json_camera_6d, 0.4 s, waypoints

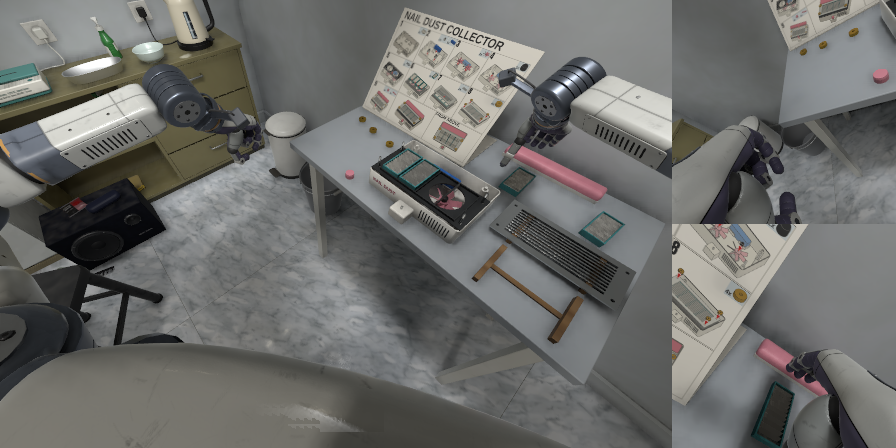R 445 -178 631, -2 55 84, 77 -53 36, 96, tips 15 -16 121, 21 109 122, 4 110 124, -12 111 120, -28 106 101. L -207 -167 631, 0 58 81, -37 75 -54, 11, tips 17 -29 106, 18 -66 108, 7 -43 74, -10 -40 66, -21 -40 59. Base. Head 14 54. Camera 520, 0 -58 -81
{"right": {"position": [0.445, -0.178, 0.631], "rotation": [-0.642, -0.648, 0.410, 0.767, -0.531, 0.360], "gripper": 0.096, "thumb": [0.015, -0.016, 0.121], "index": [0.021, 0.109, 0.122], "middle": [0.004, 0.110, 0.124], "ring": [-0.012, 0.111, 0.120], "little": [-0.028, 0.106, 0.101]}, "left": {"position": [-0.207, -0.167, 0.631], "rotation": [0.927, 0.303, -0.220, -0.375, 0.753, -0.540], "gripper": 0.011, "thumb": [0.017, -0.029, 0.106], "index": [0.018, -0.066, 0.108], "middle": [0.007, -0.043, 0.074], "ring": [-0.010, -0.040, 0.066], "little": [-0.021, -0.040, 0.059]}, "base": [0.000, 0.000, 0.000], "head": [0.249, 0.949]}

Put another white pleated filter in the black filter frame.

{"right": {"position": [0.493, -0.161, 0.665], "rotation": [-0.641, -0.649, 0.409, 0.767, -0.536, 0.352], "gripper": 0.096, "thumb": [0.015, -0.016, 0.121], "index": [0.021, 0.109, 0.122], "middle": [0.004, 0.110, 0.124], "ring": [-0.012, 0.111, 0.120], "little": [-0.028, 0.108, 0.100]}, "left": {"position": [-0.207, -0.166, 0.631], "rotation": [0.927, 0.304, -0.220, -0.375, 0.753, -0.541], "gripper": 0.011, "thumb": [0.017, -0.028, 0.106], "index": [0.017, -0.066, 0.107], "middle": [0.006, -0.043, 0.074], "ring": [-0.010, -0.040, 0.066], "little": [-0.021, -0.040, 0.059]}, "base": [0.000, 0.000, -0.001], "head": [0.249, 0.947]}
